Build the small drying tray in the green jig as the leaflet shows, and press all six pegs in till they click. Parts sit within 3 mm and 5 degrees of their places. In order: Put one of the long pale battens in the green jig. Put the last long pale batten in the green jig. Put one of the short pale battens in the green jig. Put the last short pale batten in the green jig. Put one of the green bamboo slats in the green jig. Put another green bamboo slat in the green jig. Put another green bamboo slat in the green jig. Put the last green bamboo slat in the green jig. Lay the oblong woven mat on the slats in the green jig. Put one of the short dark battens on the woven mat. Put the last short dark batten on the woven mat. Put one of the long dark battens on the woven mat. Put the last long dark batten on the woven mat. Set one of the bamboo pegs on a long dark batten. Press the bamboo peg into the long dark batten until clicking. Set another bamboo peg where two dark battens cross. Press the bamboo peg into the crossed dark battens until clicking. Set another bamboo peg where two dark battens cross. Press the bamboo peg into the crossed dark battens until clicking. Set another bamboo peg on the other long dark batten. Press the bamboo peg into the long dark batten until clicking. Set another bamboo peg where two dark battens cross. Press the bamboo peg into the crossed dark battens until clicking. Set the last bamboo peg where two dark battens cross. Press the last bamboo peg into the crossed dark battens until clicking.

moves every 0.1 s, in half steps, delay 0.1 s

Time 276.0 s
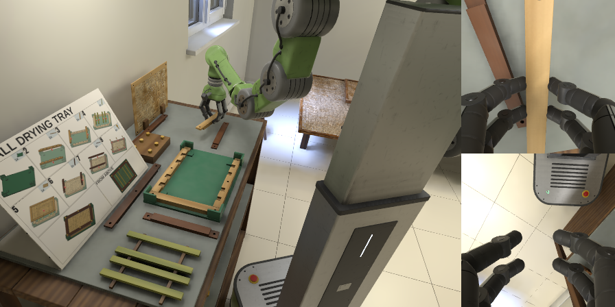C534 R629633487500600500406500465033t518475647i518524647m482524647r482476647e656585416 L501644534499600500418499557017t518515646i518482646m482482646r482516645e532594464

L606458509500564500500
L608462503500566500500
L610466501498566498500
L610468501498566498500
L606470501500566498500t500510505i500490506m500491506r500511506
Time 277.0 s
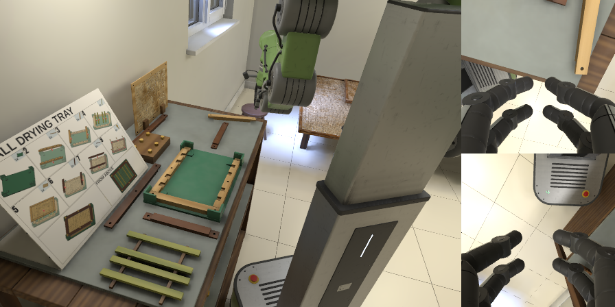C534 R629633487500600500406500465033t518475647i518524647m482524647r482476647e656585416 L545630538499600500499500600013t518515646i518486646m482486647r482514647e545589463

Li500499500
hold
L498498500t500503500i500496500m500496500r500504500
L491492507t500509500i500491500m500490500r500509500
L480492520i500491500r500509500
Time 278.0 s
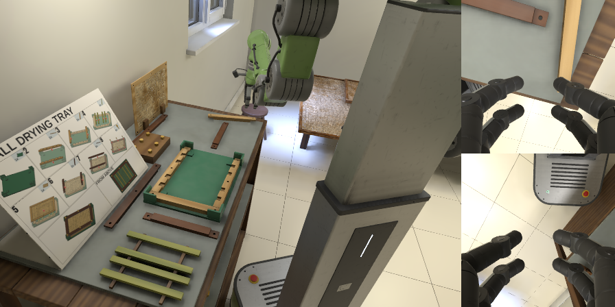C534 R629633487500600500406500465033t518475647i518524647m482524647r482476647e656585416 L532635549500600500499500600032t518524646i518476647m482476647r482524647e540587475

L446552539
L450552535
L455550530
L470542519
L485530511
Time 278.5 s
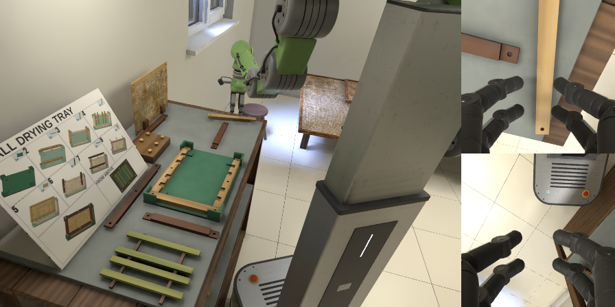C534 R629633487500600500406500465033t518475647i518524647m482524647r482476647e656585416 L519649558500600499499501600032t518524646i518476647m482476647r482524647e534585484

L496516504
hold
hold
hold
L500502496
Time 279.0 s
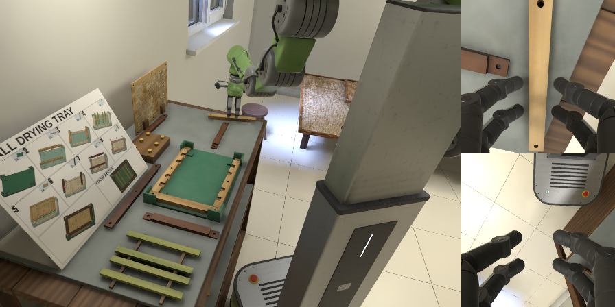C534 R629633487500600500406500465033t518475647i518524647m482524647r482476647e656585416 L518652559500600500499500600032t518524646i518476647m482476647r482524647e534585484

L500508496500502498500
L500520496
L500526498t500498500i500503500m500503500r500497500
L500522498502500500500t500496500i500505500m500506500r500494500
L500512500t500496500
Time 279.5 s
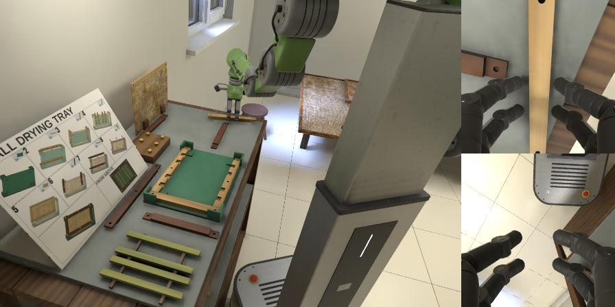C534 R629633487500600500406500465033t518475647i518524647m482524647r482476647e656585416 L518656559501600500499500600030t518523646i518477647m482477647r482523647e534586484

Lt500496500i500505500m500506500r500494500
Lt500496500i500505500m500505500r500495500
Lt500496500m500501500r500499500
Lt500495498i500508497m500510496r500490496
Lt500483492i500526488m500527487r500472487
Lt500473486i500539477m500540476r500460476
L500490498
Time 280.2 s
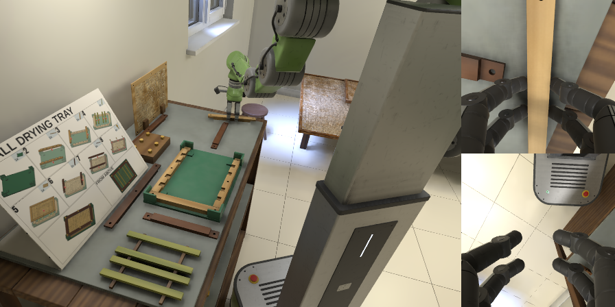C534 R629633487500600500406500465033t518475647i518524647m482524647r482476647e656585416 L518657559501600501499499600018t518517646i518483646m482483646r482517646e534586484

L502482498t500474486i500538477r500461476
L508476499i500537478r500461477
L518474498500502500500
L544472498500512500500i500538477m500540476r500461476
L573470497500524500500t500474486i500539476m500540475r500460475
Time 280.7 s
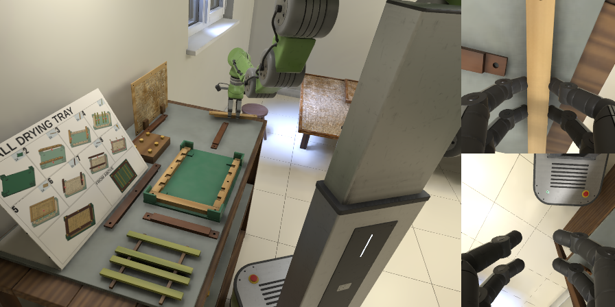C534 R629633487500600500406500465033t518475647i518524647m482524647r482476647e656585416 L521653559500600501501499600017t518517645i518483646m482483646r482517646e536586483

L598470490500540500500
L611472479500554500500
L614478467500560500500
L609480459500562500500
L597480457498560500500
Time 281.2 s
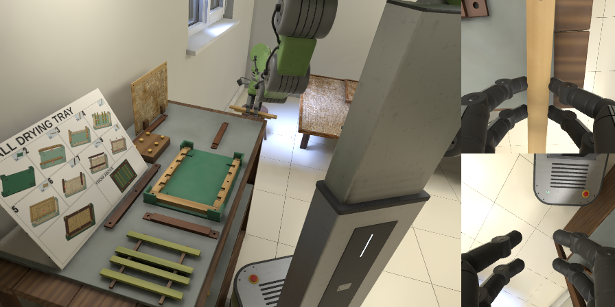C534 R629633487500600500406500465033t518475647i518524647m482524647r482476647e656585416 L547646555500600501542499591017t518517645i518483646m482483646r482517646e546589476

L584476462498552500500
L563478472500536498500
L540486480500518498500
L519492490
L504496496498502500500
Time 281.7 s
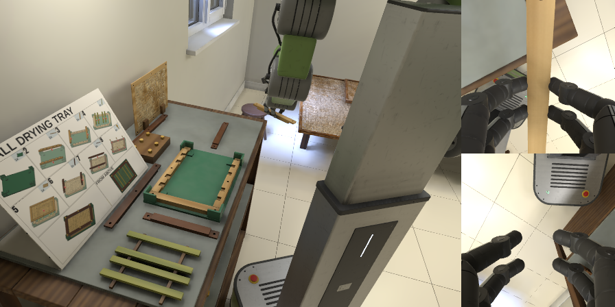C534 R629633487500600500406500465033t518475647i518524647m482524647r482476647e656585416 L564642548500600501569499572017t518517645i518483646m482483646r482517646e551589472

hold
hold
hold
hold
B500500502
B500500507
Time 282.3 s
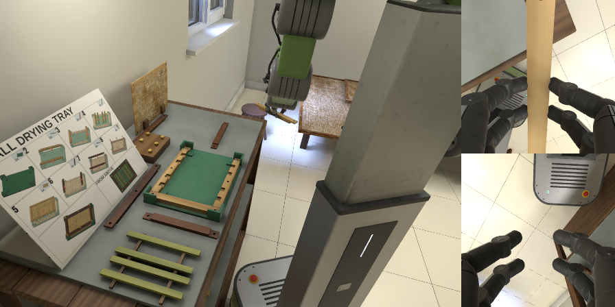C534 R629633487500600500406500465033t518475647i518524647m482524647r482476647e656585416 L564641548500600500570500572017t518517645i518483646m482483646r482517646e551588472

B500499515
B501499524
B501498533
L500500498t500473486i500540475m500541475 B501498541
B501497548
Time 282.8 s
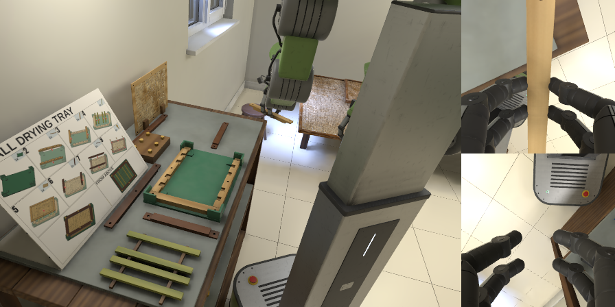C534 R625633490500600500409500458033t518475647i518524647m482524647r482476647e658585422 L555641545500600500564500577017t518517645i518483646m482483646r482517646e548588468

B502497555
B502497561
B502497567
B502497572
B502497577
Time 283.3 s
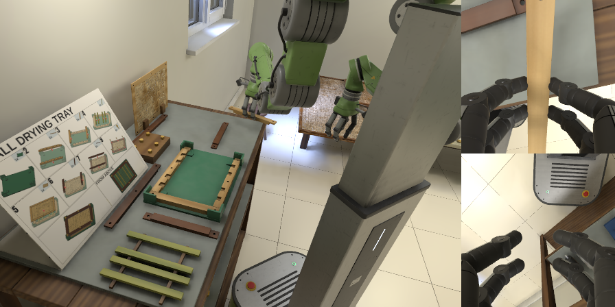C534 R612633496500600500421500439033t518475647i518524647m482524647r482476647e658585438 L532642535500600500546500589017t518517645i518483646m482484646r482517646e541589457

B502496580
B502496583
B502496586
Lt500474486i500539475m500540475r500460476 B502496587
B502496587
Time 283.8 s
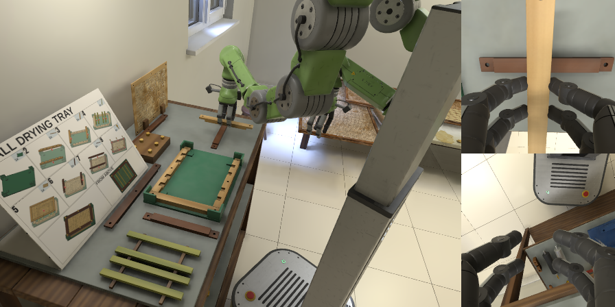C534 R593633499500600500442500419033t518475647i518524647m482524647r482476647e654585457 L505642512500600500518500598017t518517645i518483646m482484646r482517646e536589441

B502496587
B502496585
B502496583
B503496580
B502496577
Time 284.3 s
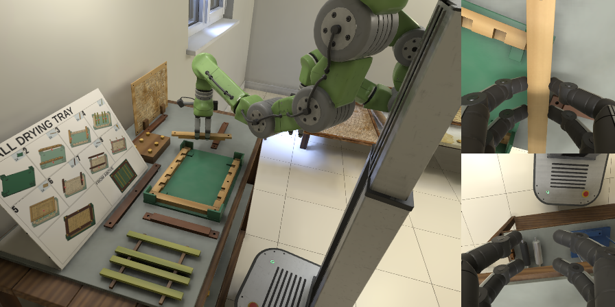C534 R573633496500600500469500405033t518475647i518524647m482524647r482476647e644585474 L485642482500600500487500599017t518517645i518483646m482484646r482517646e537589424

B502496572
B502497566
B502497561
B501498555
B501498547
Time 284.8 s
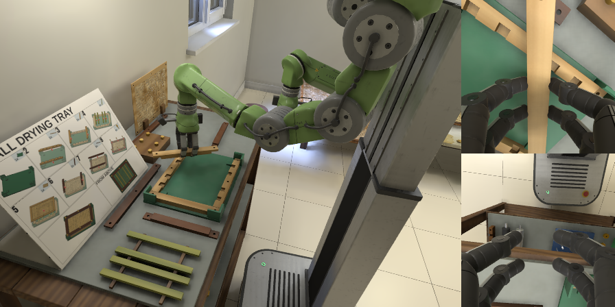C534 R558633489500600500494500400033t518475647i518524647m482524647r482476647e633585485 L477642455500600500463500593017t518517645i518483646m482484646r482517646e540589411

B501498539
B501498532
B500499524
B500499515
B500500507
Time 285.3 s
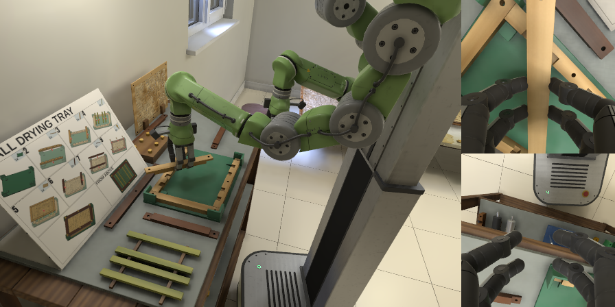C534 R552633485500600500506500400033t518475647i518524647m482524647r482476647e628585489 L475642440500600500452500588017t518517645i518483646m482484646r482517646e543589405

hold
hold
hold
L511498515500504500500
L520498536500510500500
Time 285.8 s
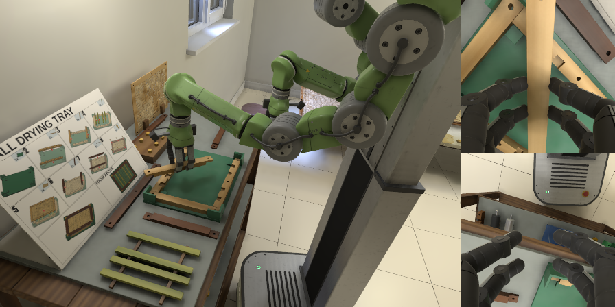C534 R552633484500600500506500400033t518475647i518524647m482524647r482476647e627585489 L475642440500600500452500588017t518517645i518483646m482484646r482517646e543589406

L536502566500528500500
L549506593500548500500
L559506612500562500500
L566504619500566500500
L571508612502564500500t500473485i500540474m500541474
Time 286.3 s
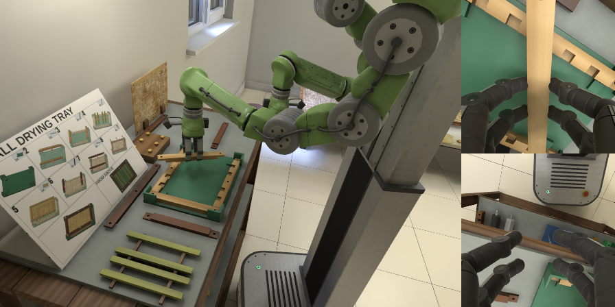C534 R552633484500600500506500400033t518475647i518524647m482524647r482476647e627585489 L486643462500600499487501599017t518517645i518483646m482484646r482517646e546587416

L569516593502560500500
L554518562502544500500
L535514534502524500500
L517508510
L506502501
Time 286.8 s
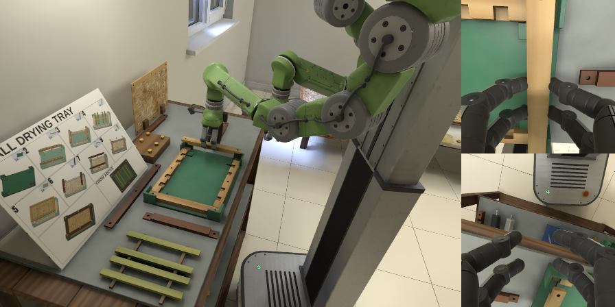C534 R552633484500600500506500400033t518475647i518524647m482524647r482476647e627585490 L499647480500600499525501597017t518517645i518483646m482484646r482517646e549586422

hold
hold
hold
hold
hold
L500498496500502500500
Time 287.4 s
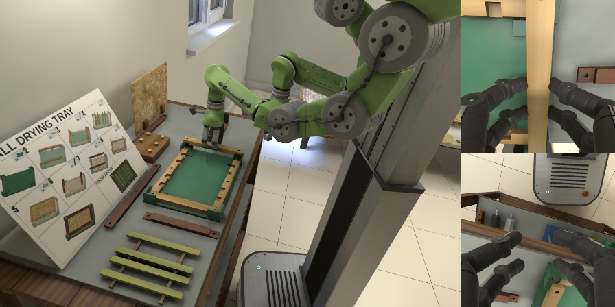C534 R552633484500600500506500400033t518475647i518524647m482524647r482476647e627585489 L499647480500600500525500597017t518517645i518483646m482484646r482517646e549586422

hold
L500498496500500500500
hold
hold
L502500498
L502504498
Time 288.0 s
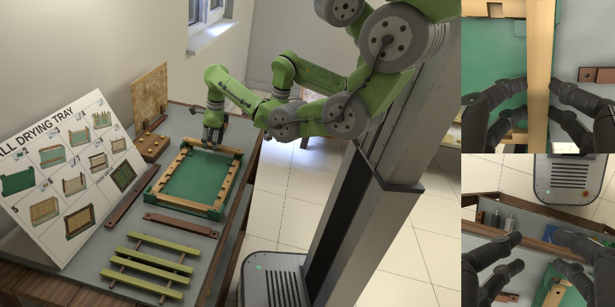C534 R552633484500600500506500400033t518475647i518524647m482524647r482476647e627585489 L499647480500600500525500597017t518517645i518483646m482484646r482517646e549586422

L502508498502500500500
L502514498
L502518498
L502518498
L502518498
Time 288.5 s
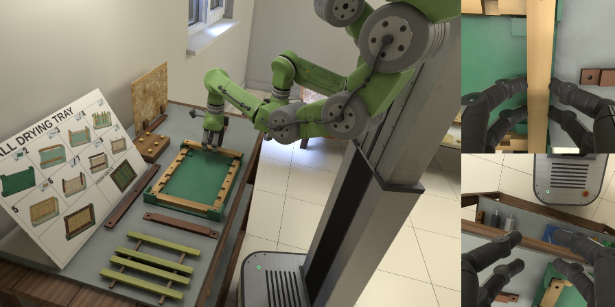C534 R552633484500600500506500400033t518475647i518524647m482524647r482476647e627585489 L499651480500600500526499597017t518517645i518483646m482484646r482517646e550588421

L500518498
L500520498
L502516498t500475487i500538477m500538477r500462478
L502510500t500479491i500533482m500533483r500468484
L502504498t500482493i500529485m500529486r500472487
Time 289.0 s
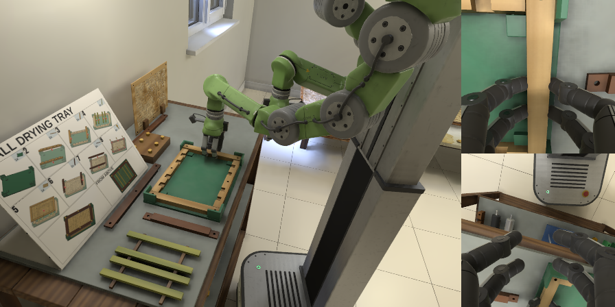C534 R552633484500600500506500400033t518475647i518524647m482524647r482476647e627585489 L499655480500600500526500597017t518517645i518483646m482483646r482517646e549588422

Lt500485494i500526487m500526488r500475489
L500500498t500486494i500523489m500523489r500477490
Lt500488495i500520491m500521491r500479492
Lt500489496i500518492m500519492r500481493
Lt500492497i500514495m500514495r500486495
L502498500t500497499i500505498m500505498r500495498
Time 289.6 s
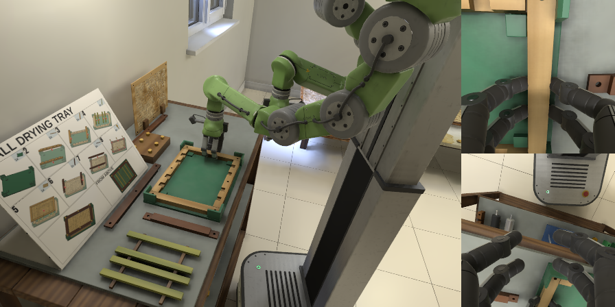C534 R552633484500600500506500400033t518475647i518524647m482524647r482476647e627585489 L499656480500600501525499597019t518518646i518483646m482483646r482518647e549589421

L502496500t500501500i500499500m500499500r500500499
Li500499500m500499500r500501500
Lt500502500i500499500m500499500r500502500
L502496498t500502500i500499500m500499500r500502500
L502490498t500505500i500495500m500494500r500506500
L500478498i500494500m500493500
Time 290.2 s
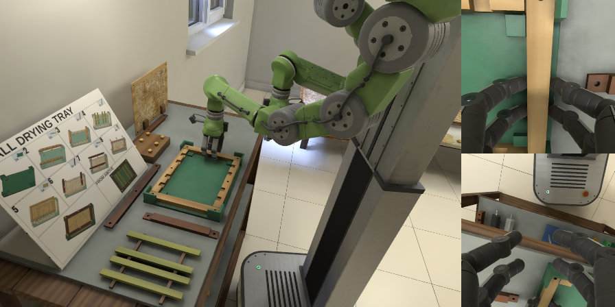C534 R552633484500600500506500400033t518475647i518524647m482524647r482476647e627585489 L499655480500600501526499597025t518521646i518480647m482480647r482520647e550588421

L500468496m500495500
L499462492500498500500t500502500
L496462483500494500500i500499500
L485468464500478500500
L478478443500458500500t500498500i500503500m500503500r500497500
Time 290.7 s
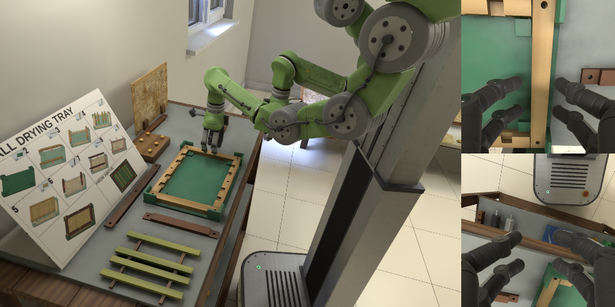C534 R552633484500600500506500400033t518475647i518524647m482524647r482476647e627585489 L498646478500600501522499597035t518525646i518475647m482475647r482525647e550587419

L473488429498440500500t500496500i500505500m500505500r500495500
L471494425498430500500
L473496427500426500500i500505499m500506499r500494499
L473498427500426500500t500489496i500517494m500517494r500483494
L475498427498426500500t500498500i500504499m500504499r500496499
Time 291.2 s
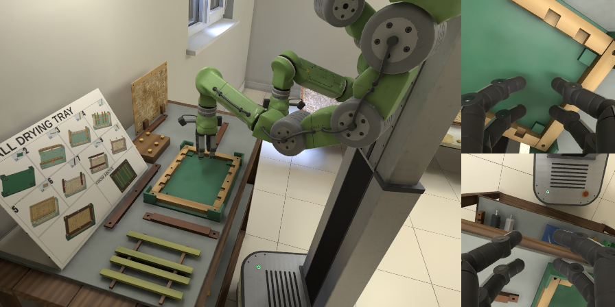C534 R552633484500600500506500400033t518475647i518524647m482524647r482476647e627585489 L491644460500600501465499594025t518521646i518480646m482481646r482519646e551591410

L476500423498424498500t500501501i500497501m500496501r500504501
L476500423498424500500m500491503
L478502423500426500500i500494502
L477502425500426500500
L480502424498426500500
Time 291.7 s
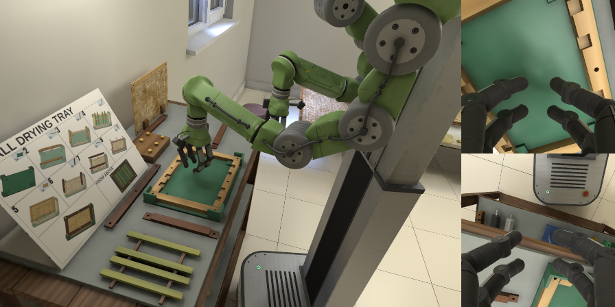C534 R552633484500600500506500400033t518475647i518524647m482524647r482476647e627585489 L485644440500600501414499551024t518520647i518480646m482480646r482520646e552594402

L482502424498426500500
L482504424498426500500
L484504422500426500500
L484504420500426500500
L484506416498424500500
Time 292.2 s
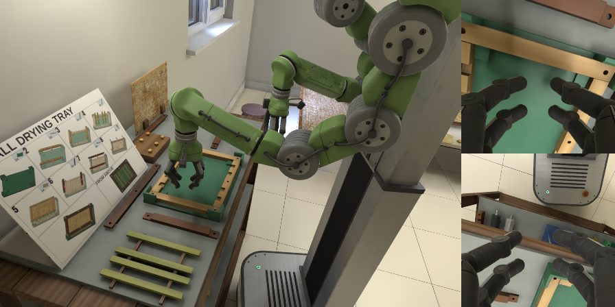C534 R552633484500600500506500400033t518475647i518524647m482524647r482476647e627585489 L480645420500600501401500487025t518520647i518480647m482480647r482520646e552596395

L484506416498424500500
L484504416498426500500
L486506416500428500500
L486506414500428500500
L486508414498428500500
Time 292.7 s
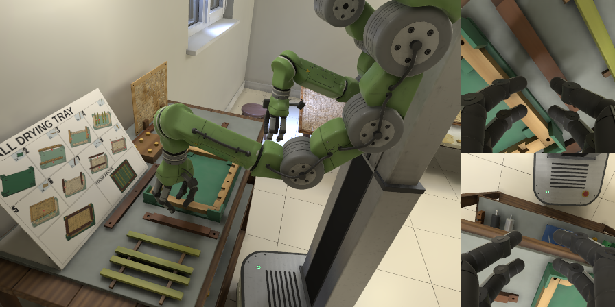C534 R552633484500600500506500400033t518475647i518524647m482524647r482476647e627585489 L476647398500600501431501428025t518520647i518480647m482480647r482520646e552597389

L484508414498432500500
L488512416498442500500
L491514433498462500500
L494514455498480502500
L498508480
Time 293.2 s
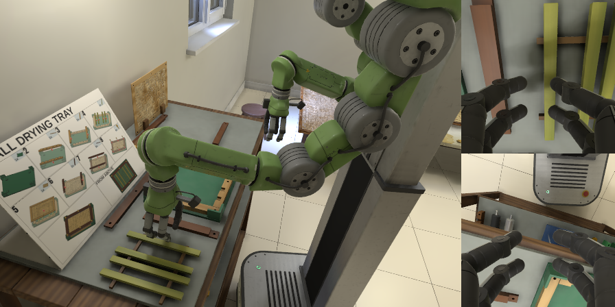C534 R552633484500600500506500400033t518475647i518524647m482524647r482476647e627585489 L473650378500600500473500404025t518520647i518480647m482480647r482520646e549598384

L501502494
hold
hold
hold
hold
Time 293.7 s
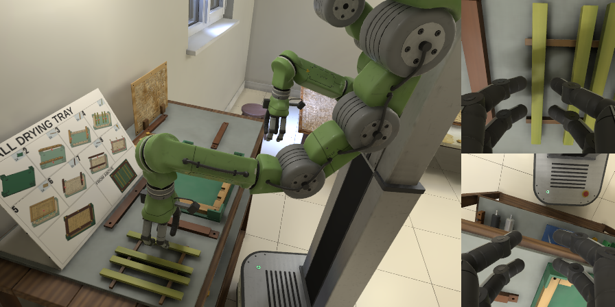C534 R552633484500600500506500400033t518475647i518524647m482524647r482476647e627585489 L473651377500600500475500403025t518520647i518480647m482480647r482520646e549598384

L502498502
hold
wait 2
L502504500
L502512500502500498500
L502522500
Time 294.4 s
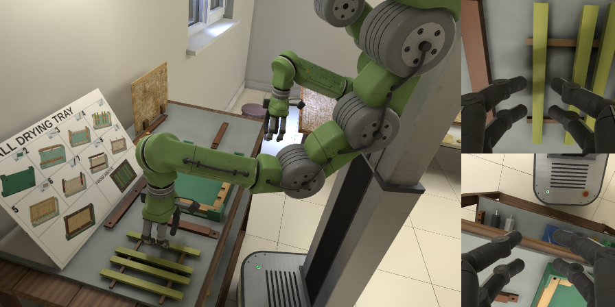C534 R552633484500600500506500400033t518475647i518524647m482524647r482476647e627585489 L473652377500600500475500403025t518520647i518480647m482480647r482520646e549598384

L502528500t500497500i500503500m500503500r500498500
L502524500t500495500i500505500m500505500r500495500
L502516500t500495500i500505500
Lt500495500i500505500m500505500r500495500
Lt500495500i500505500m500505500r500495500
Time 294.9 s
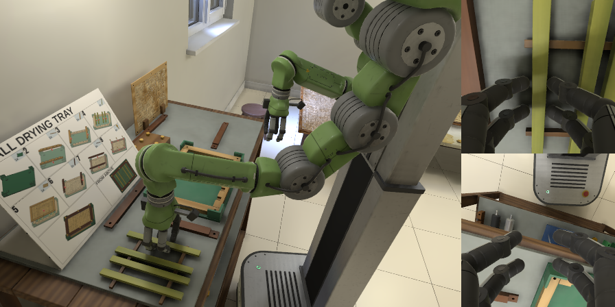C534 R552633484500600500506500400033t518475647i518524647m482524647r482476647e627585489 L473657377501600501475501403016t518516647i518484647m482484647r482516646e549599384

Lt500499500i500502500m500501500r500499500
Lt500488494i500519491m500518492r500482492
L502500500t500478487i500533480m500532481r500468481
L502498500t500476487i500534479m500534480r500466480
L502488500i500533481m500532481r500468482
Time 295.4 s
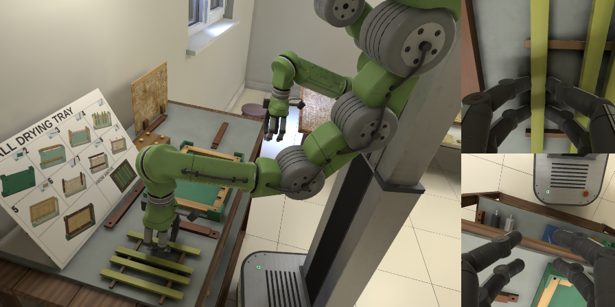C534 R552633484500600500506500400033t518475647i518524647m482524647r482476647e627585489 L473657377500600501475501403010t518513646i518487646m482487646r482513645e549599384

L502476504t500475485i500536477m500536477r500465478
L502464522i500537477r500464478
L501456546
L503458587t500474485i500538475m500537476r500463477
L508468623504500498500i500539474m500538475r500463476
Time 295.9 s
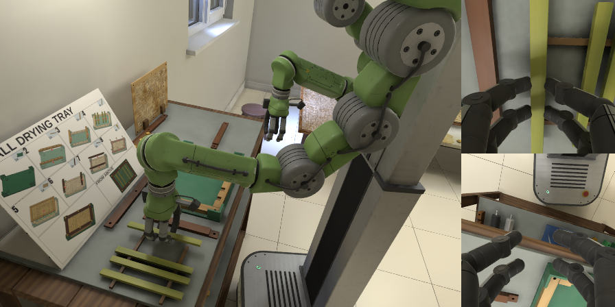C534 R552633484500600500506500400033t518475647i518524647m482524647r482476647e627585489 L473649383500600500475500403009t518512645i518487646m482487645r482513645e549598387

L514478644508500499500t500473484m500539474r500462475
L519484651512500497500
L531492648516500498500
L542500645516500498500
L552506640516500498500
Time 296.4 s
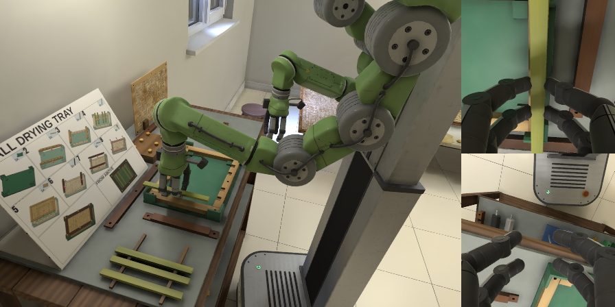C534 R552633484500600500506500400033t518475647i518524647m482524647r482476647e627585489 L477645421501600509475509404009t518512645i518487646m482487645r482513645e550598396

L557510636512500497500
L557514634508500499500
L553514630
L549516615
L540516599
